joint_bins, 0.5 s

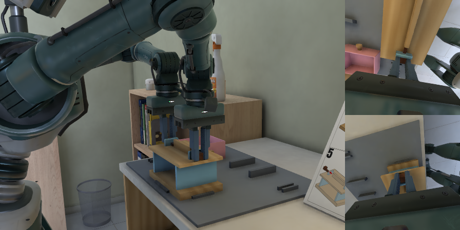R joints 121 35 -125 113 -71 67 148, 408 -144 110, -1 1 -100, -99 -14 1, 15. L joints 104 20 -102 108 -79 80 3, 383 27 114, 0 1 -100, -99 -15 0, 15. Torso joints 427. Base. Camera 122 -857 347, 29 94 -18, 95 -30 -4

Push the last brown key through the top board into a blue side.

129 132 127 129 127 129 127 60 130 132 125 132 129 126 126 60 129 128 128 128
